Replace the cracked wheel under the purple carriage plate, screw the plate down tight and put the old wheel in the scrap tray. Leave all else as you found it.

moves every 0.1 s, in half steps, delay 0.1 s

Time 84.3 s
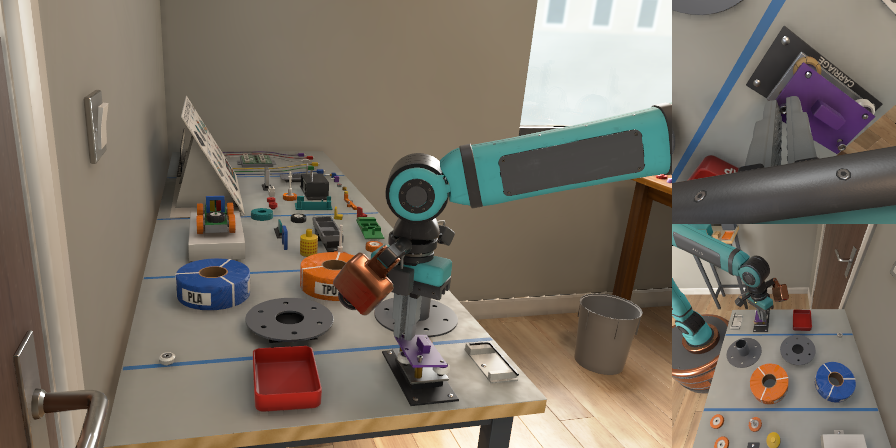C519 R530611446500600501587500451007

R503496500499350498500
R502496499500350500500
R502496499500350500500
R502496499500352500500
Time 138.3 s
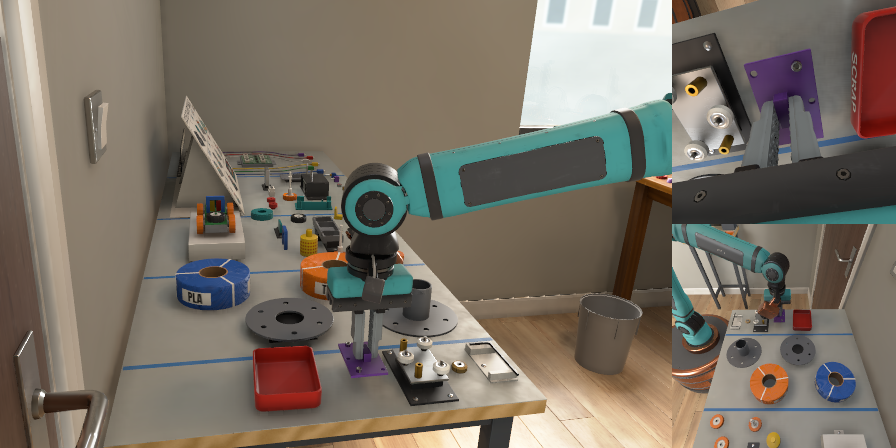C519 R514611434500600500402500479011

R609468526
R612486526
R593502520
R558508513
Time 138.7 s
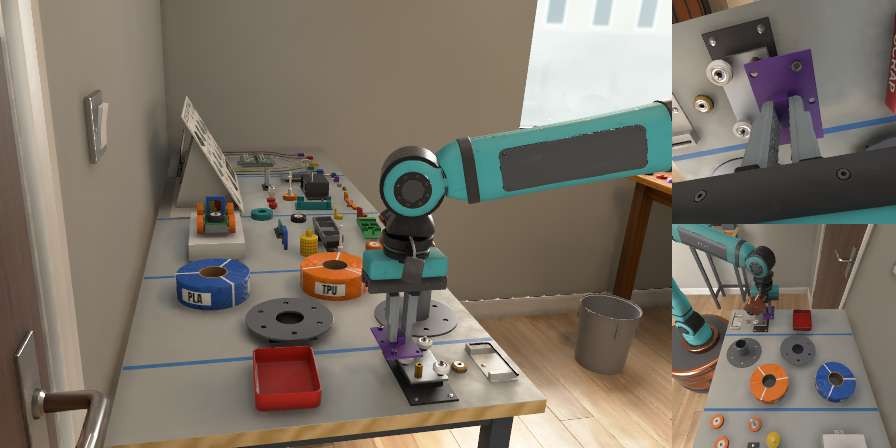C519 R529606437500600500402500479011

R529506506
hold
hold
hold
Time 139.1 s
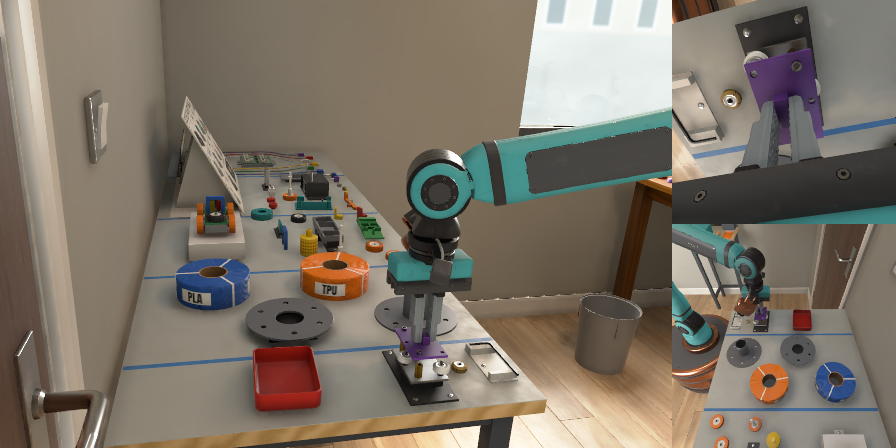C519 R535608439500600500402500479011

R503500498
R503504498
R502510499
R503512500
R501510502
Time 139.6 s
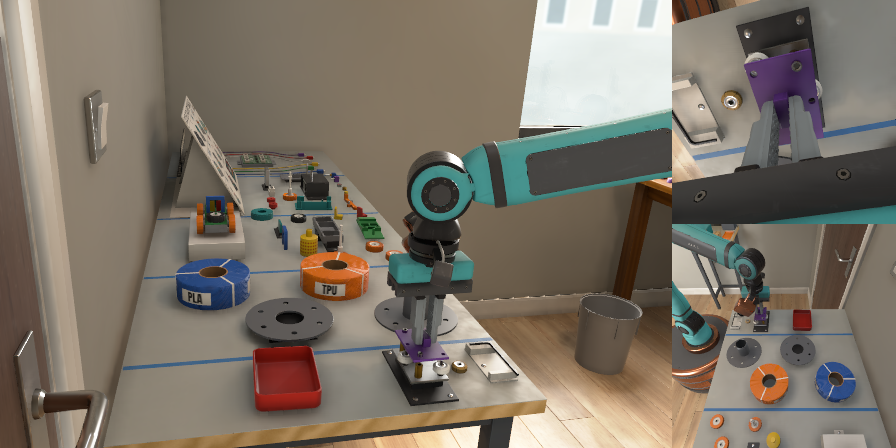C519 R536609438500600500402500479011

R502508499
R502506499
hold
hold
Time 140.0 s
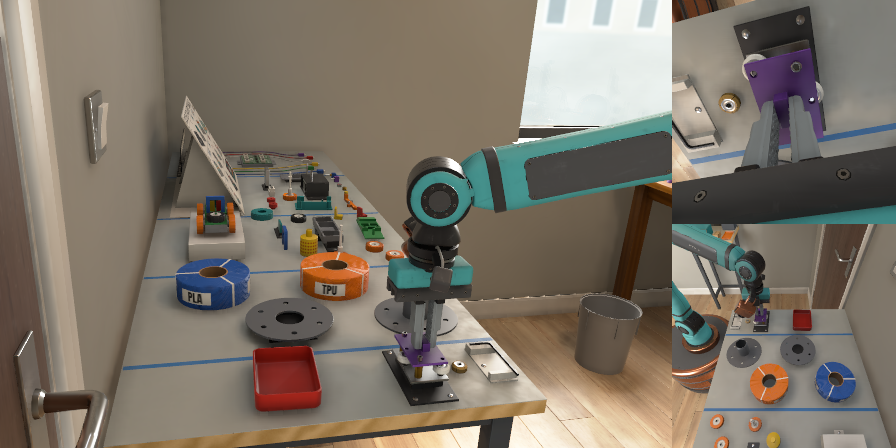C519 R536610439500600500402500479011

R503500500
hold
hold
R502500499500500500511
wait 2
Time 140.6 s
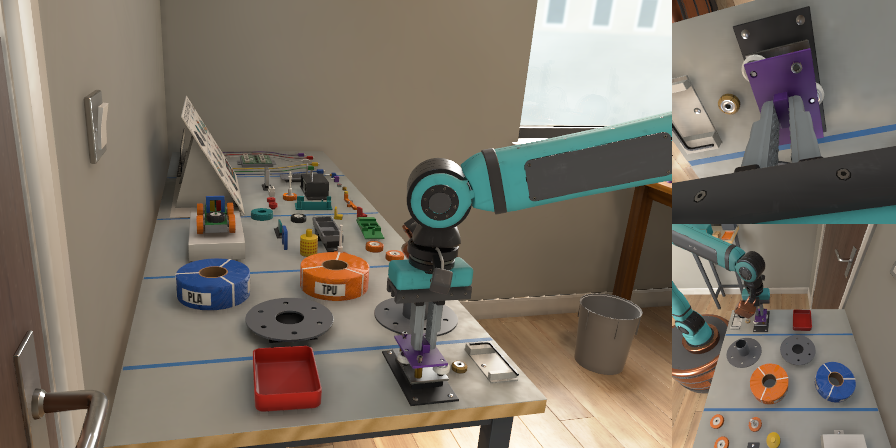C519 R536611439500600500402500479018

hold
R503492500
R503480500
R503474500500486500500
R502476499500464500500
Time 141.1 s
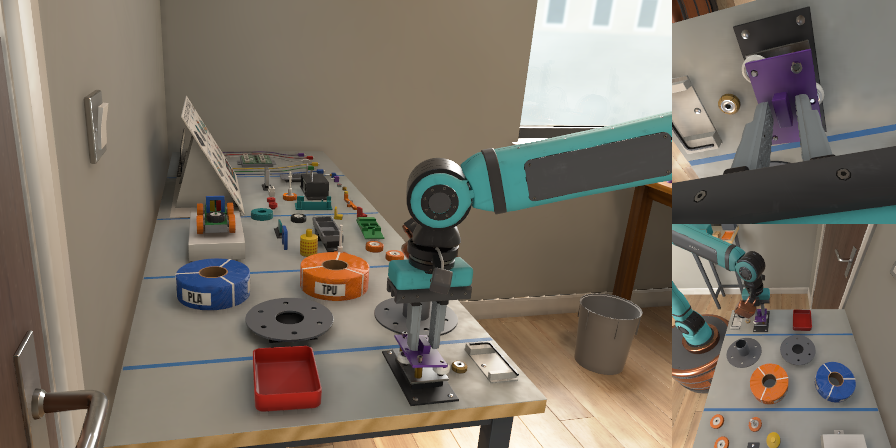C519 R536610439500600500402500479022

R502480499500432500500
R500482497500400500500
R501482494500374500492
R500484490500360500500
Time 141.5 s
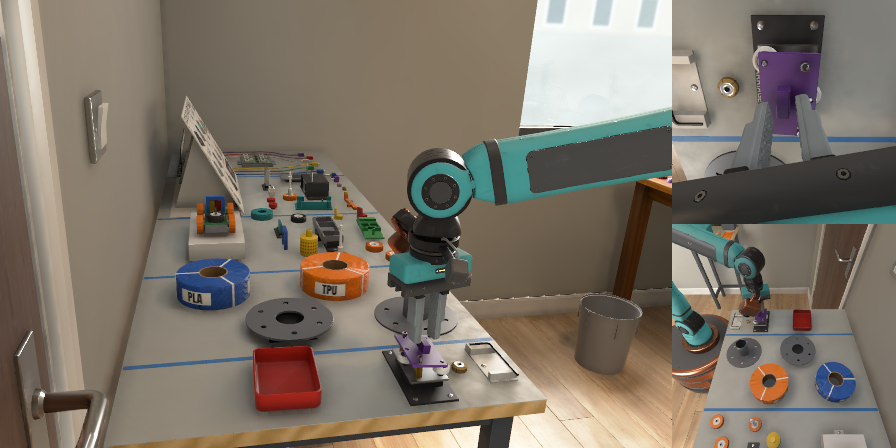C519 R536607438500600500413500450022

R498486487500352500500
R498490484500350503500
R497492482498350501500
R498494480498350501500
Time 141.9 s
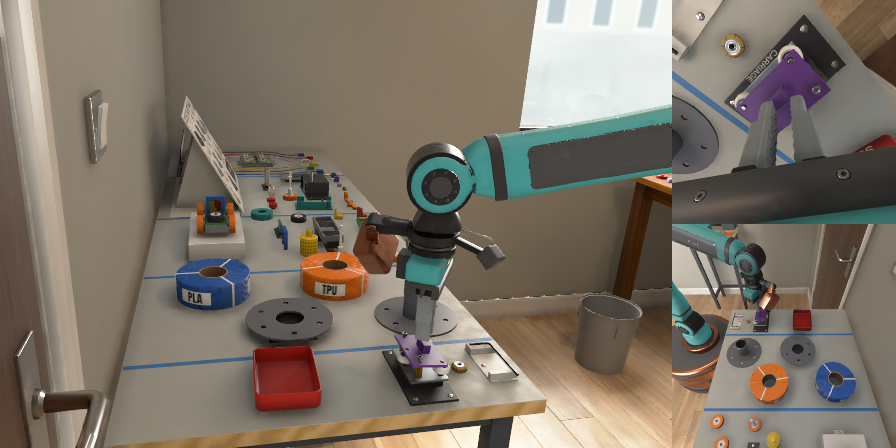C519 R535605437501600500476500403014

R496496481500350500500
R496498481500350500500
R498500480498350501500
R498502480498348501500
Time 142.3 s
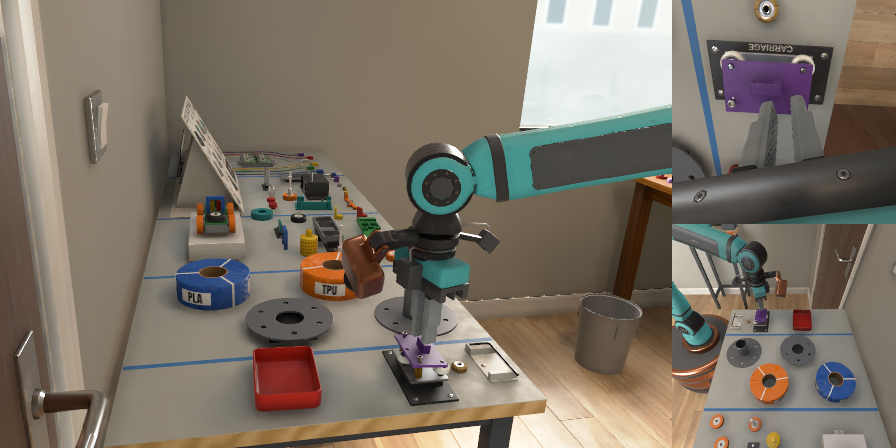C519 R534605434500600500557500418014

R497506482498348501500
R498508484500348500500
R498512487500350500500
R500514490500352500500
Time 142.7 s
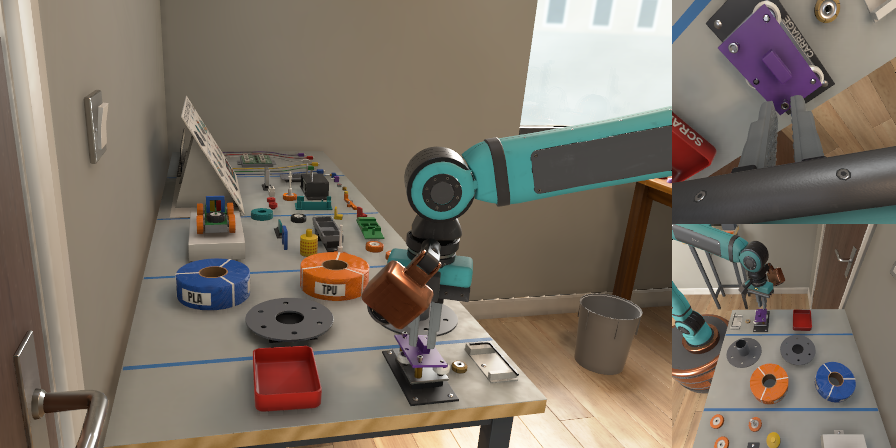C519 R534606431500600500599500488014

R501514494500356500500
R500516497500356500500
R502516499500364500500
R502514499500382500500
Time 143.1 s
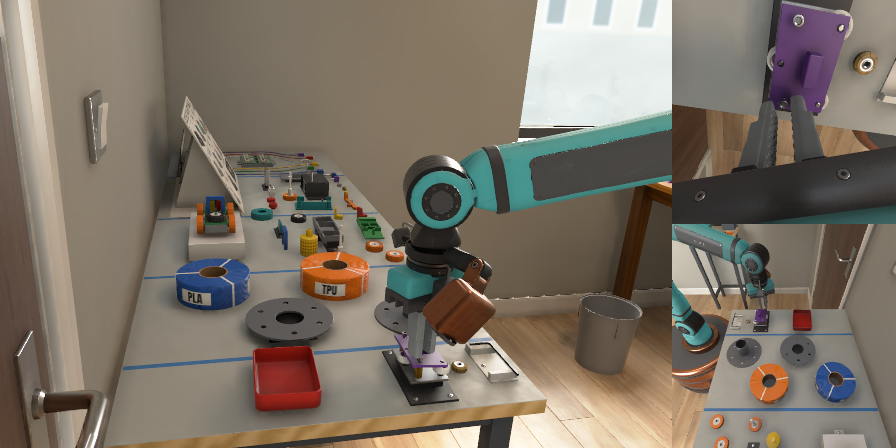C519 R533608429500600500576500565014

R503510500500410500500
R503504500500444500500
hold
hold
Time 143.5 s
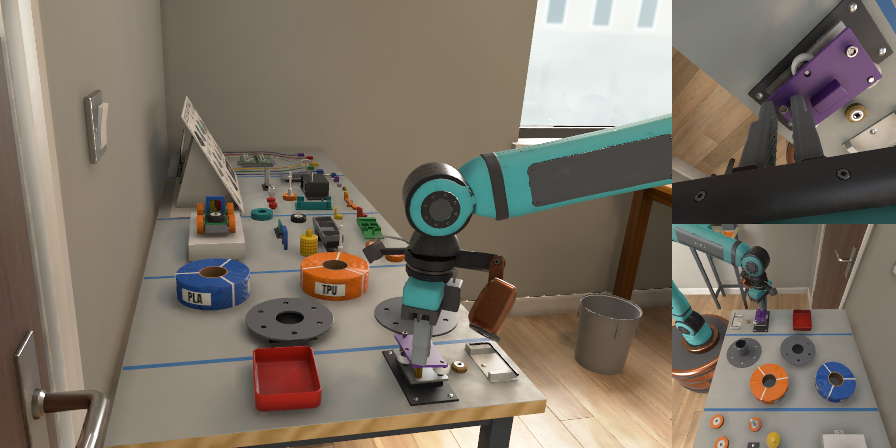C519 R533610429500600499529501596014

R502498499
hold
R502498499500502500486
R502498499500534500500
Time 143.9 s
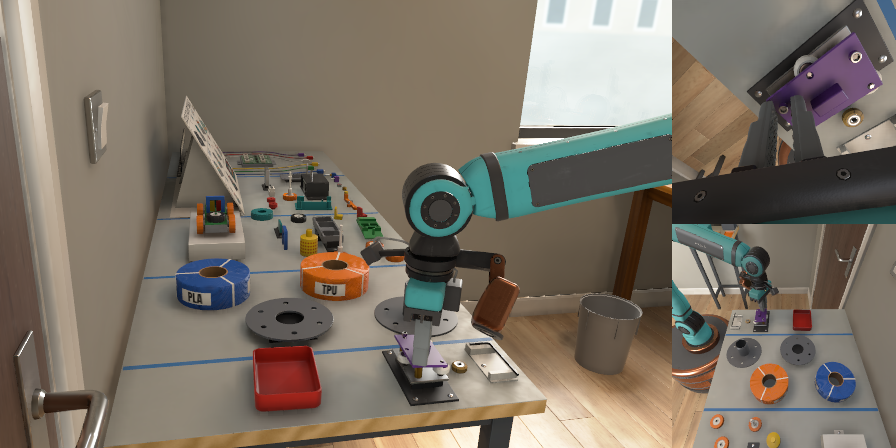C519 R533611429500600500525500597014

R502498499500578500500
R500498500500618500500
R501498502500638500500
R501498502500646500500
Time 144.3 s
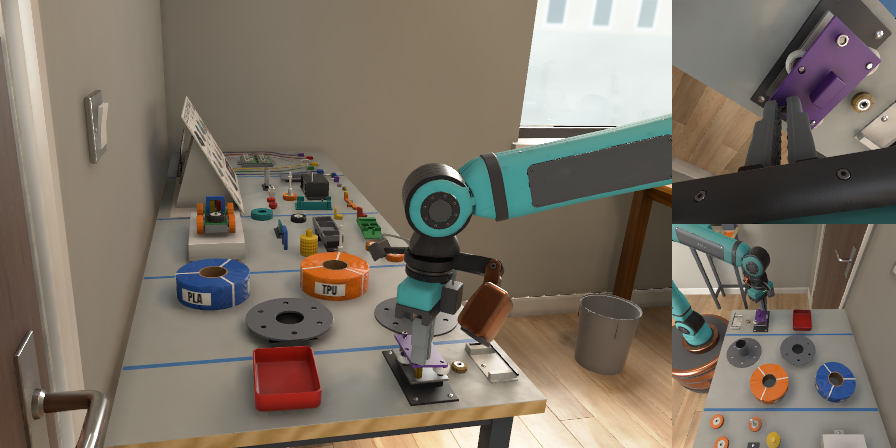C519 R533611429500600500555500583007

R503498500500648500500
R503498500500650500500
R503498500500650500500
R503498500500650500500
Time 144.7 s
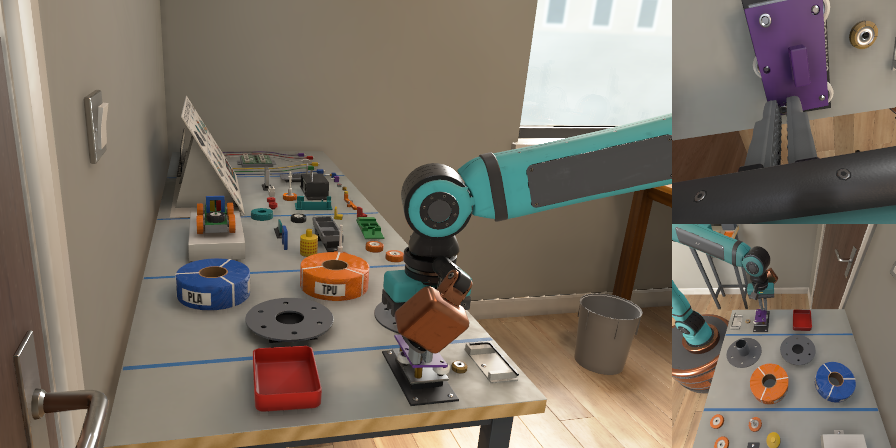C519 R533611429500600500599500516007

R504498502500648500500
R504498502500648500500
R504498502500648500500
R504498502502650499500
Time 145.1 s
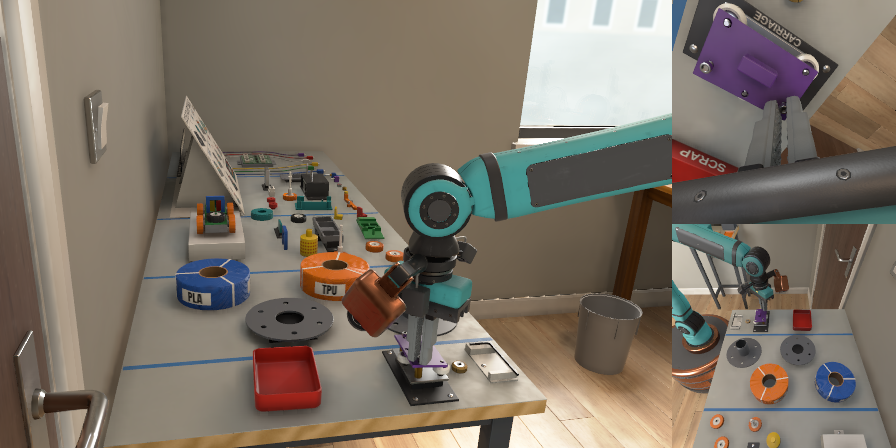C519 R533611429500600499578500437007

R506500501502650499500
R506500501500650497500
R506500501499648498500
R504500499499648498500
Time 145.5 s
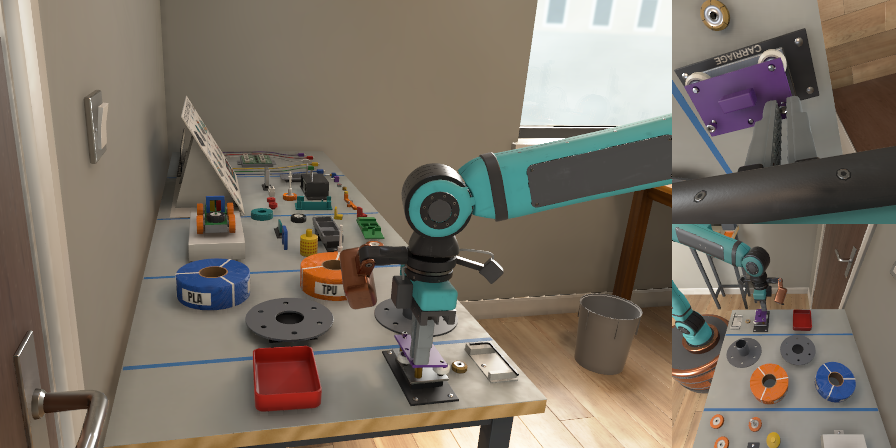C519 R533611429499600500505500400007

R504500499500648497500
R504500499500650497500
R504500499500650497500
R504500499499650498500
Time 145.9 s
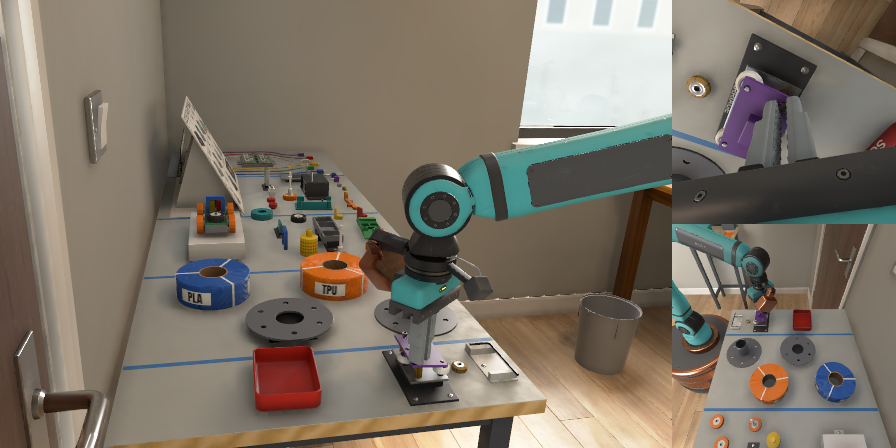C519 R533611430499600499429499429007

R504500499499648498500
R503500498499648498500
R503500498499648498500
R503500498499650498500
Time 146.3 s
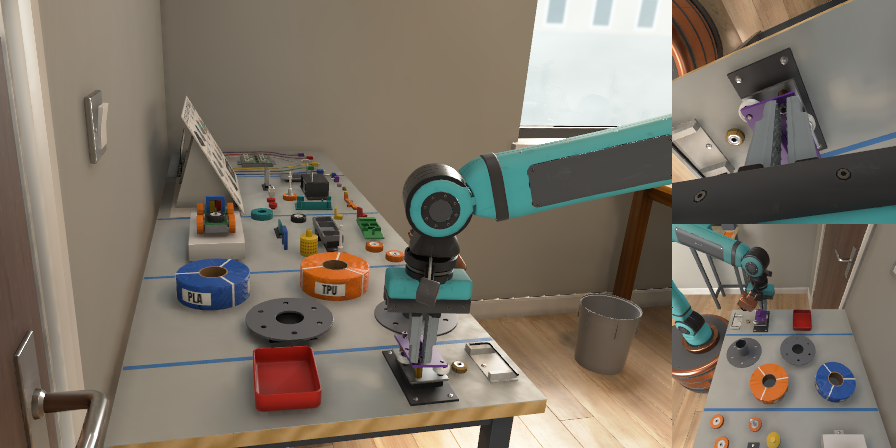C519 R533611430499600500400499505007

R503500498499650498500
R503500498499650498500
R502500499499648498500
R502500499499614498500
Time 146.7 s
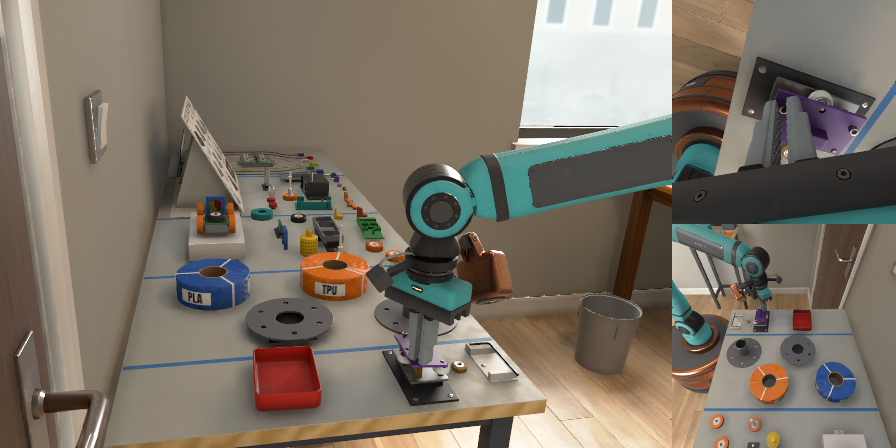C519 R533611430500600500437500578007

R502500499500568500510
R502500499500498500507
R502500499498432501500
R503498500498384501500
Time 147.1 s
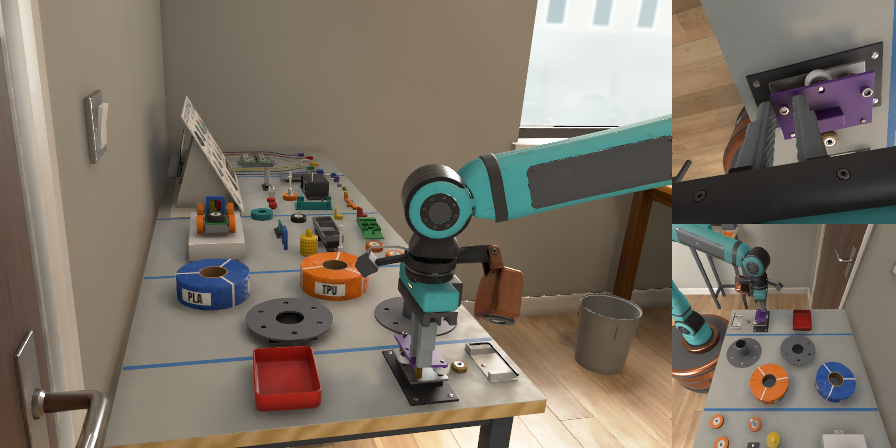C519 R533611429500600500479500598015

R503496500500360500500
R502496499500354500500
R502498499500352500500
R502498499500352500500
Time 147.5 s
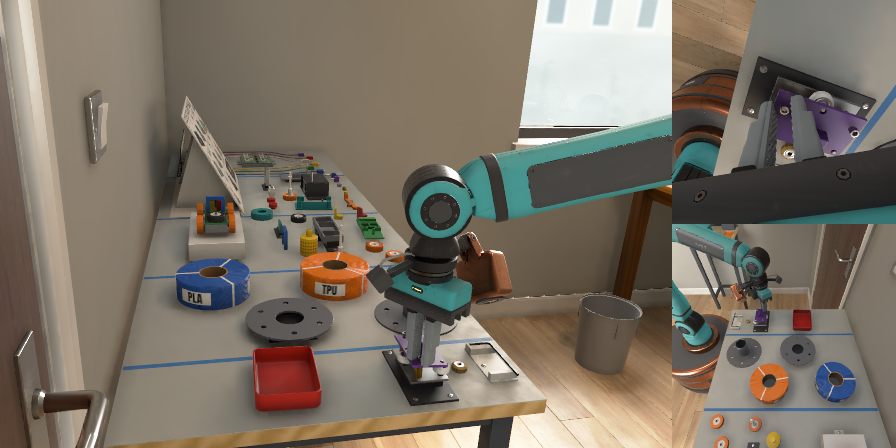C519 R533611429500600500422500562014

R502498499501350502500
R502498499501350502500
R502498499501350502500
R501498502500352500500
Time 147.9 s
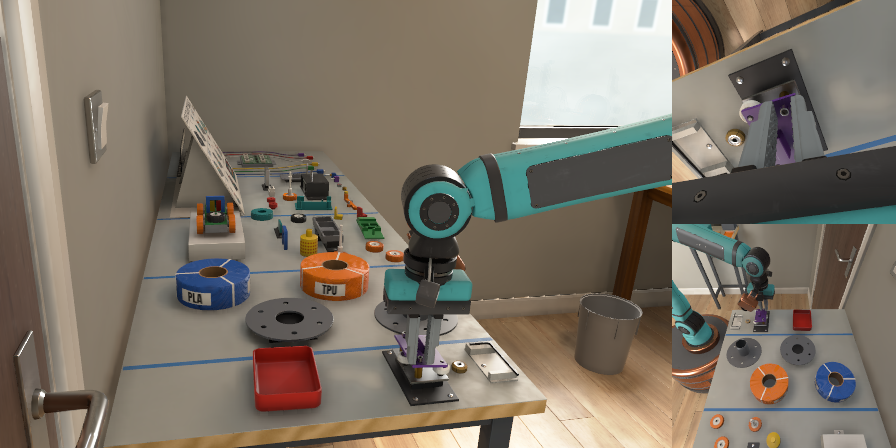C519 R533611429500600500401500483014

R501498502500352500500
R501498502500352500500
R502498499500352500500
R502496499498350501500
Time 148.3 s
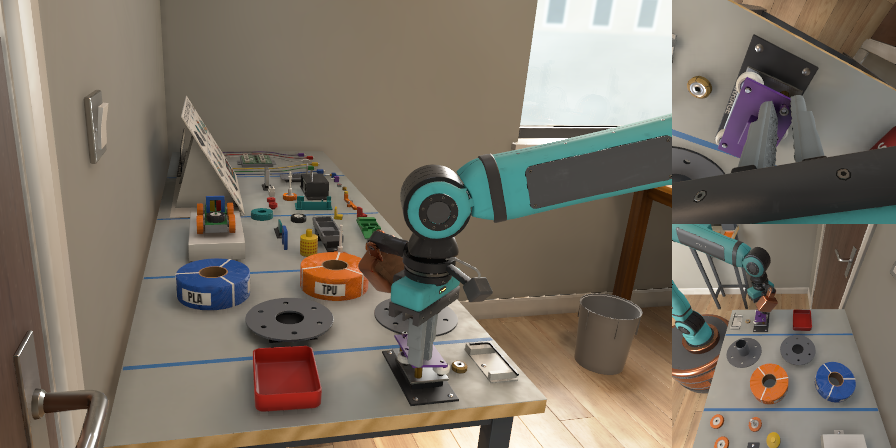C519 R533611429500600500446500416014

R502496499498350501500
R503498500498352501500
R503498500501352502500
R502498499500352500500
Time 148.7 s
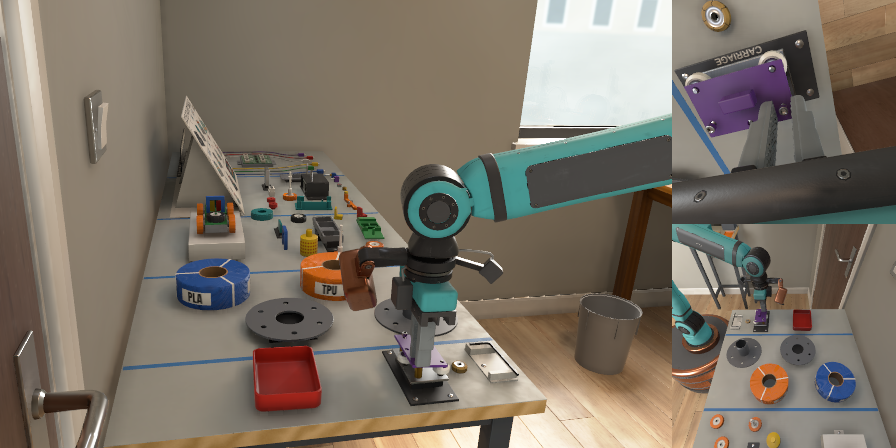C519 R533611429500600500527500404014

R502498499500352500500
R502498499500352500500
R501498502500350500500
R501496502500350500500
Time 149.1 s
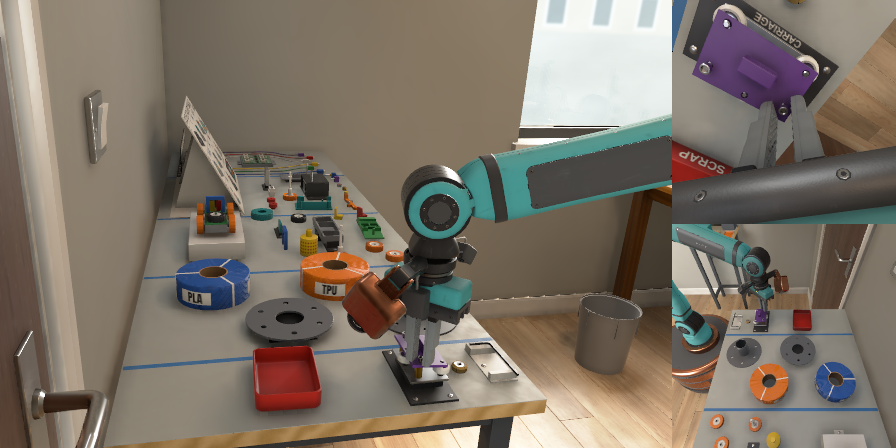C519 R533611429500600500589500455014

R500498500500350500500
R502498499500352500500
R502498499500352500500
R502498499500352500500
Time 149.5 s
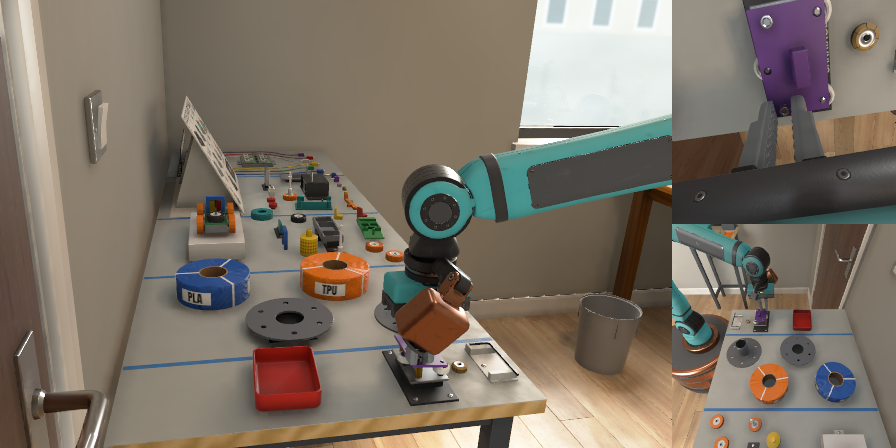C519 R533611429500600500593500536014

R502498499500352500500
R502498499500384500500
R503498500502430499500
hold
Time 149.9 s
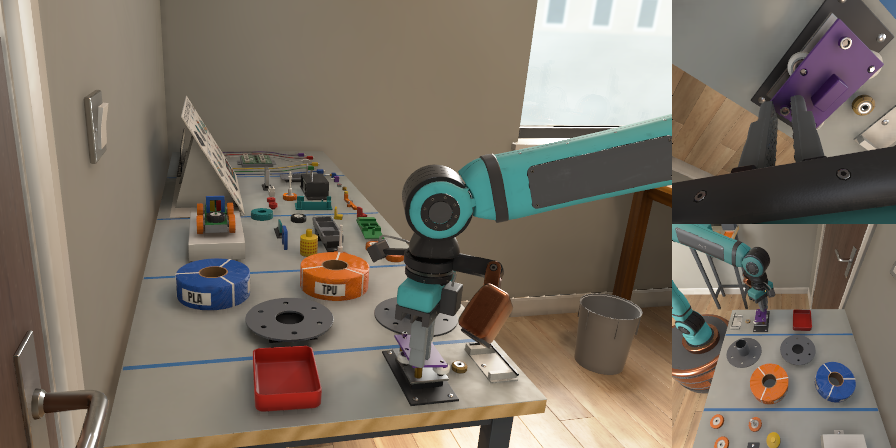C519 R533611429499600500539501592014

hold
R502498499500498500500
hold
hold
R501498502500546500486
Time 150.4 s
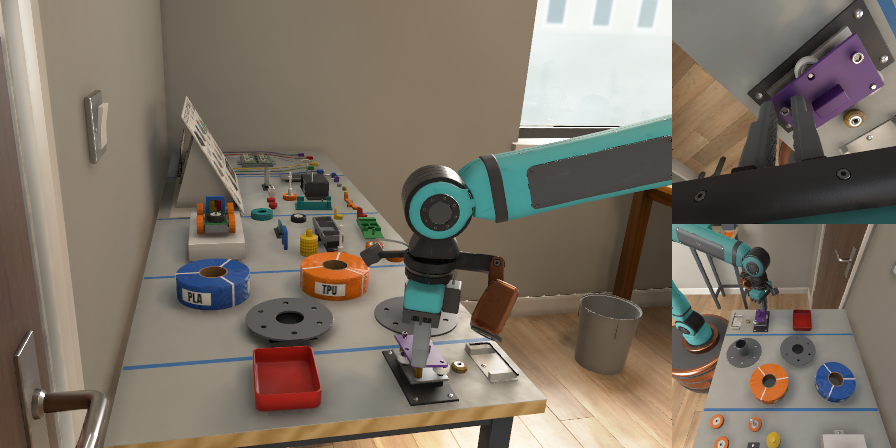C519 R533611429500600500526500597014

R501498502500594500500
R502498499500630500500
R502498499500644500500
R502498499498648501500
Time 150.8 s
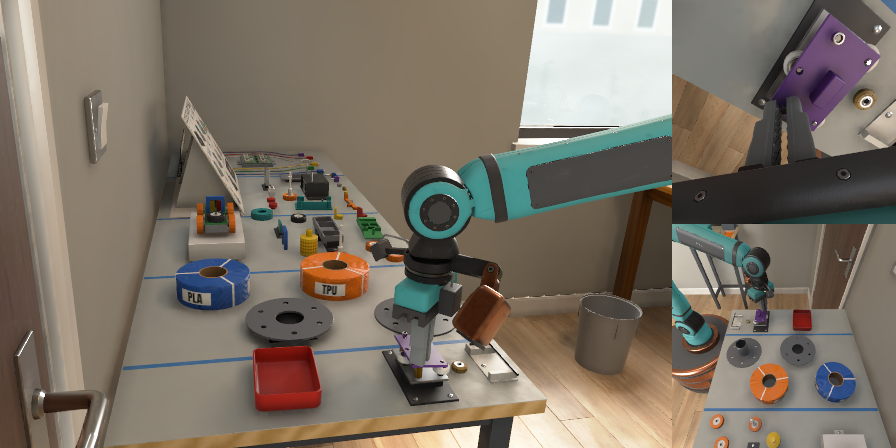C519 R533611429500600500561500579007

R502498499498650501500
R502498499498650501500
R502498499500648500500
R502498499500648500500
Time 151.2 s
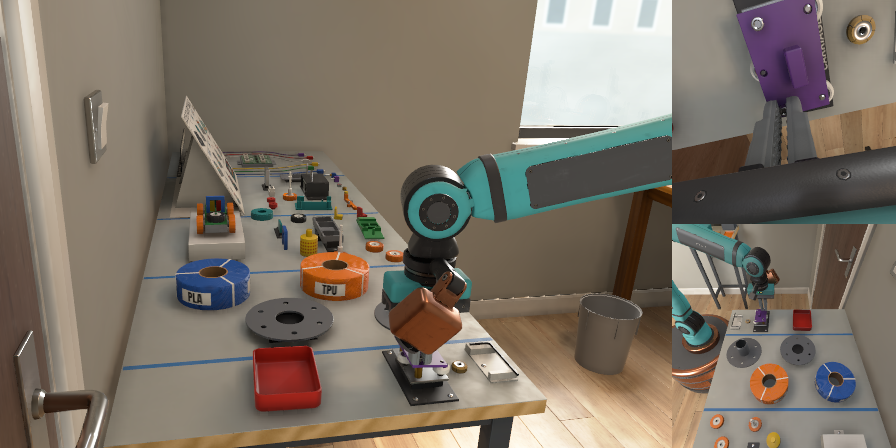C519 R533611429500600500600500508007

R502498499501648502500
R502498499501650502500
R502498499501650502500
R502498499500650500500
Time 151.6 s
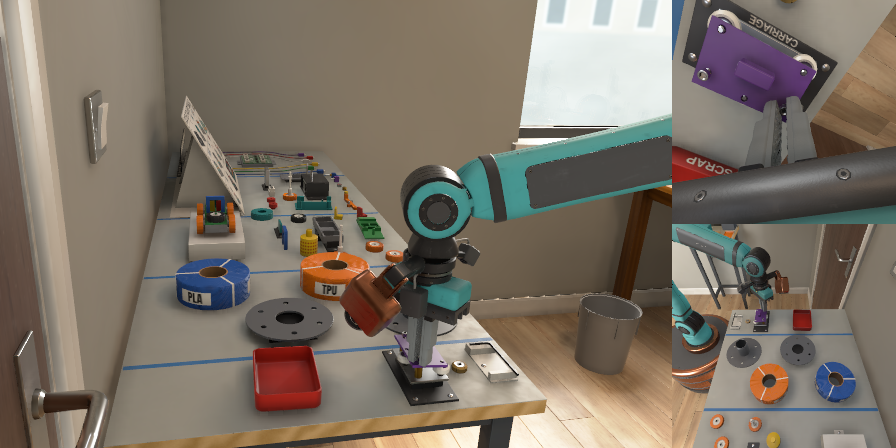C519 R533611429500600500573500432007

R502498499500648500500
R502498499500648500500
R502498499500648500500
R502498499500650500500
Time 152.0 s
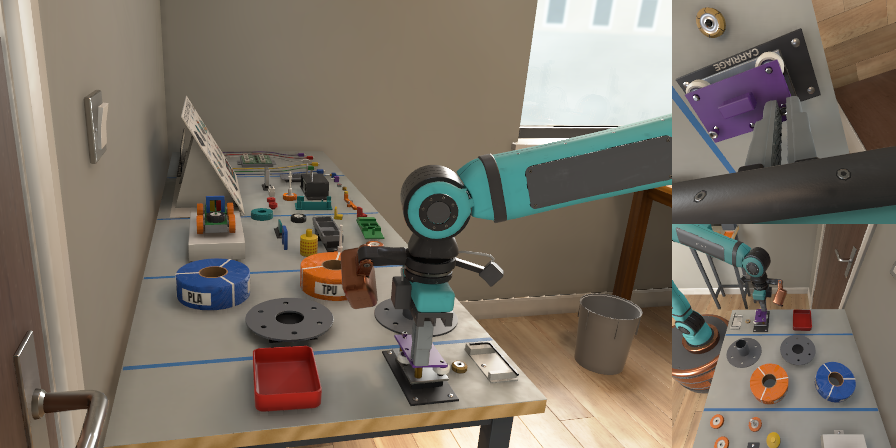C519 R533611429500600500498500400007

R502498499500650500500
R502498499500648500500
R502498499500648500500
R502498499500648500500
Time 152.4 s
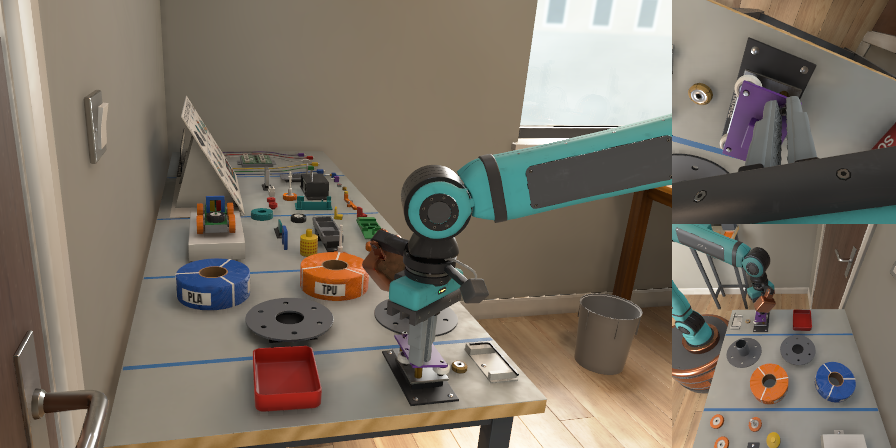C519 R533611429500600500424500435007

R502498499500650500500
R502498499500650500500
R502498499500650500500
R502498499500648500500
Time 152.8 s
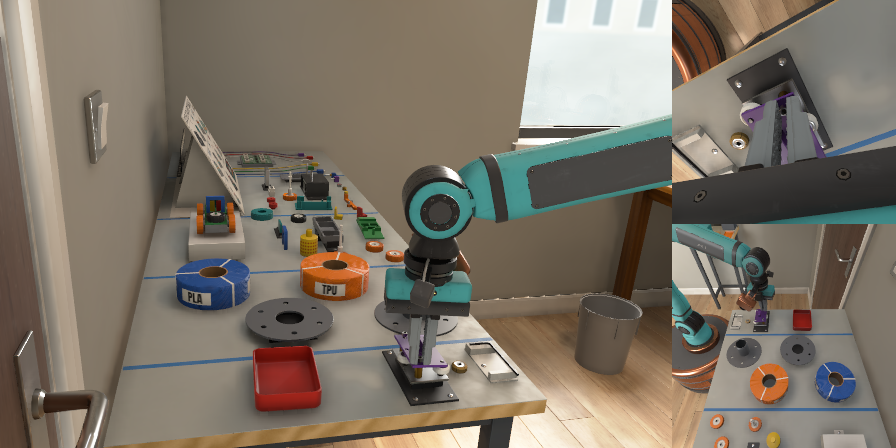C519 R533611429500600500401500513007

R502498499499648498500
R502498499499648498500
R502498499498642501500
R502498499498602501500
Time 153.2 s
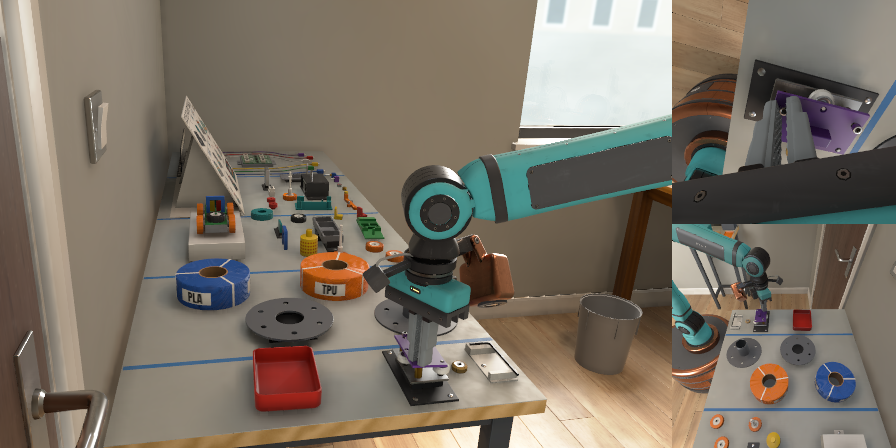C519 R533611429500600500443500582007

R502498499498550501510
R502498499499476498507
R502498499500416500500
R502498499500374500500
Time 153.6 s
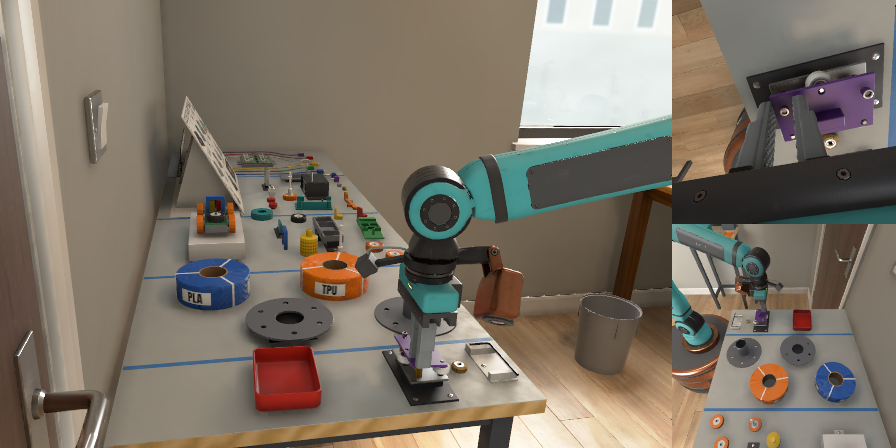C519 R533611429500600500478500598014

R502498499500358500500
R502498499500352500500
R502498499500352500500
R503496500500350500500
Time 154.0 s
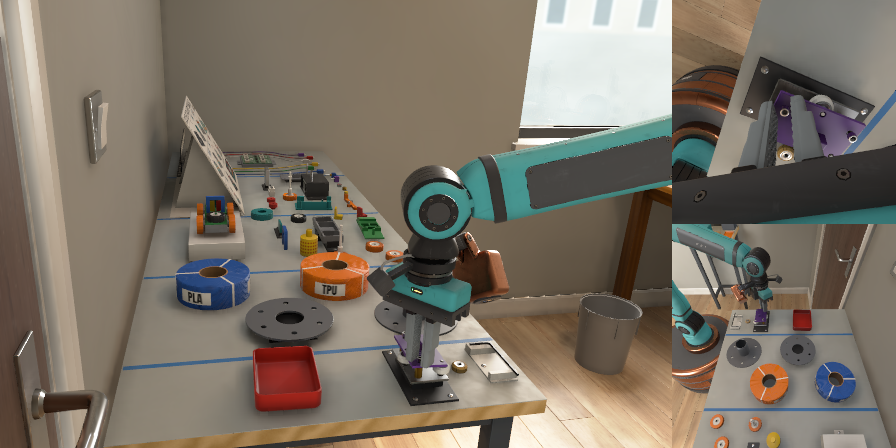C519 R533611429500600500418500558014

R503496500500350500500
R501496502501350502500
R500498500500352503500
R502498499498352501500
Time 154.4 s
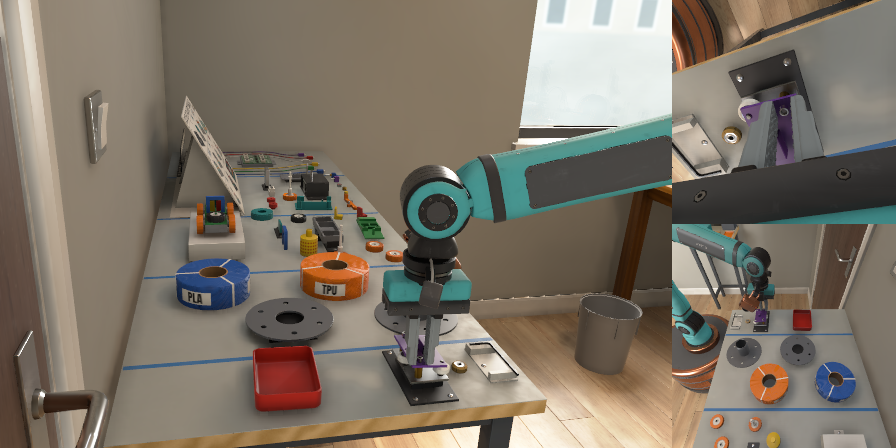C519 R533611429501600500401501488014

R502498499500352500500
R503498500500352500500
R503498500501350502500
R503498500498350501500
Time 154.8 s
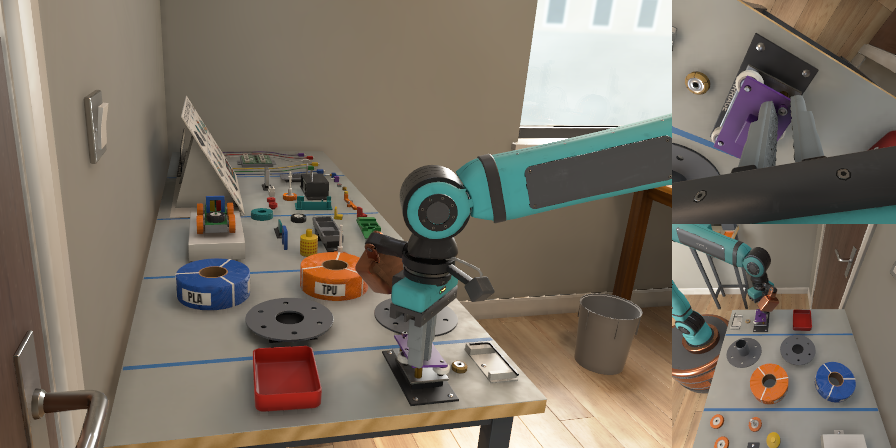C519 R533611429501600500451500413014

R502496499498350501500
R502498499500352500500
R502498499500352500500
R503498500500352500500
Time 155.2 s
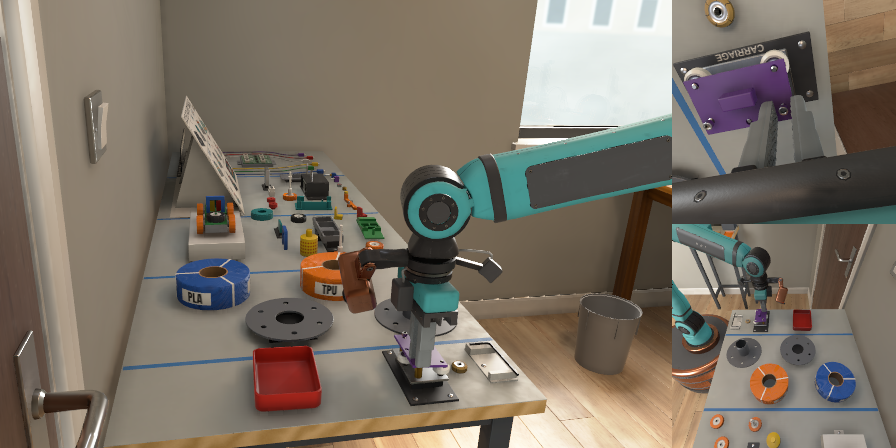C519 R533611429500600500532500405014

R503496500498350501500
R503496500498350501500
R502498499500350500500
R500498500500352500500
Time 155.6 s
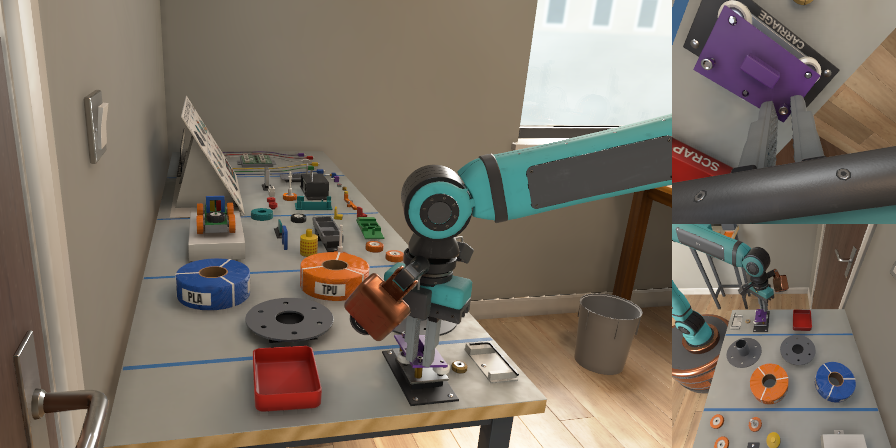C519 R533611429500600500592500461014

R500498500500352500500
R501498502500352500500
R503498500500352500500
R503498500500350500500
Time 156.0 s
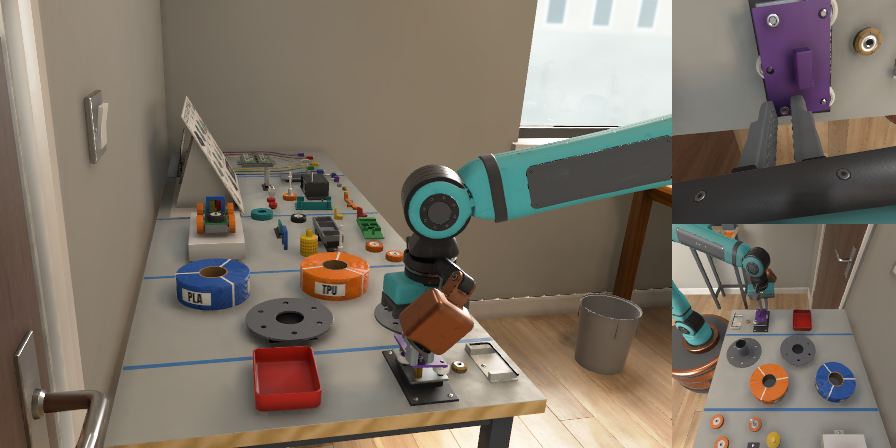C519 R533611429500600500591500542014

R502496499500358500500
R502496499500398500500
R502498499500442500500
R502498499
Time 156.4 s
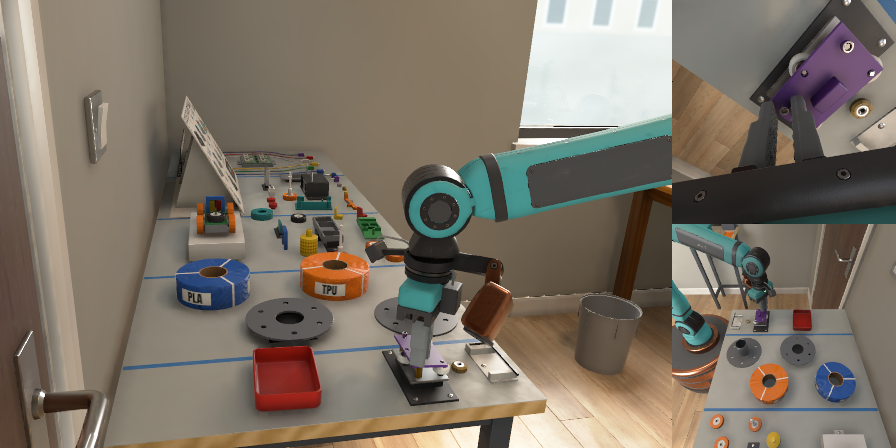C519 R533611429500600499535501594014

hold
hold
hold
R503498500500548500486
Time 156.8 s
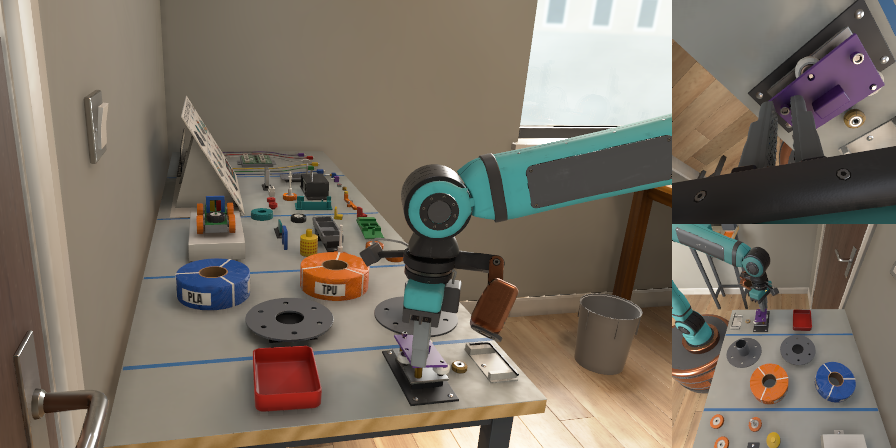C519 R533611429500600499526501597014

R503498500500594500500
R502498499500630500500
R502498499500644500500
R502498499500648500500
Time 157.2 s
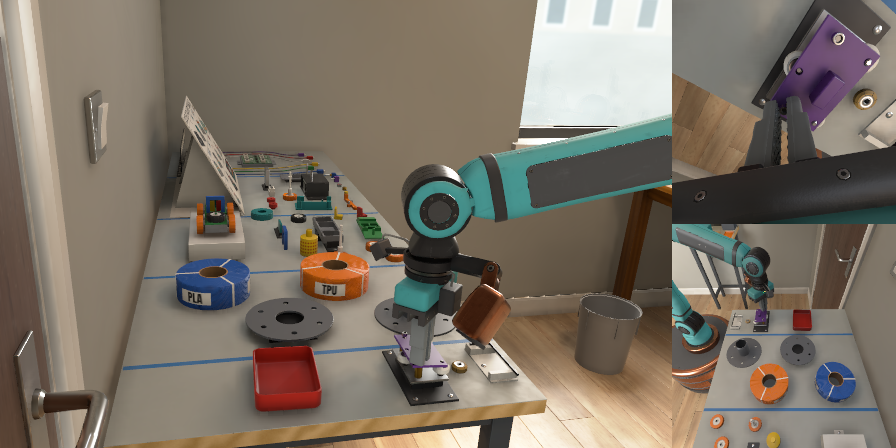C519 R533611429500600500561500579007

R502498499500650500500
R502498499500648500500
R502498499500648500500
R502498499500648500500
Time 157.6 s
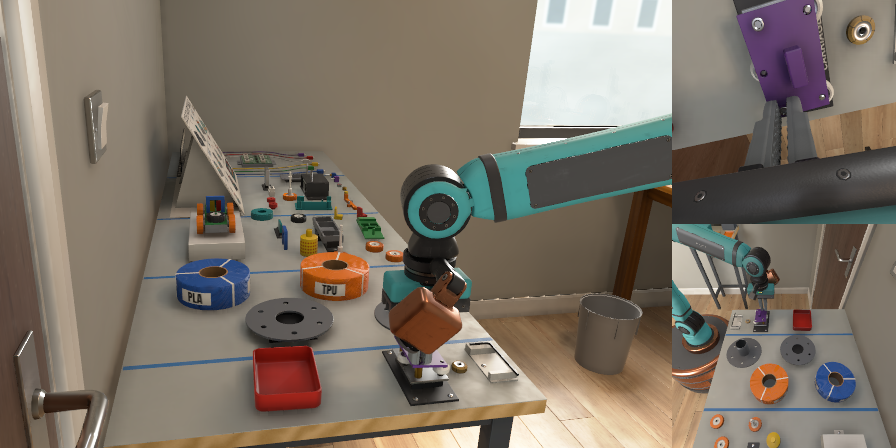C519 R533611429500600500600500508007

R502498499500650500500
R502498499501650502500
R502498499501650502500
R502498499501648502500
